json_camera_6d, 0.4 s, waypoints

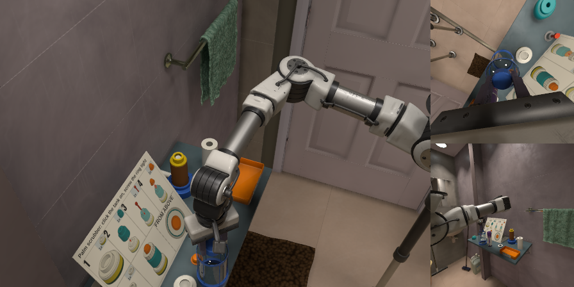R -7 239 999, 1 70 72, -91 30 -28, 39. Camera 1037, 0 -70 -72
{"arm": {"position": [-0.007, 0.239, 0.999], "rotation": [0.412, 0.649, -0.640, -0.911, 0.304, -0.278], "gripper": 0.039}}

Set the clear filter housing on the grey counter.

{"arm": {"position": [-0.007, 0.245, 1.004], "rotation": [0.412, 0.649, -0.639, -0.911, 0.303, -0.280], "gripper": 0.029}}
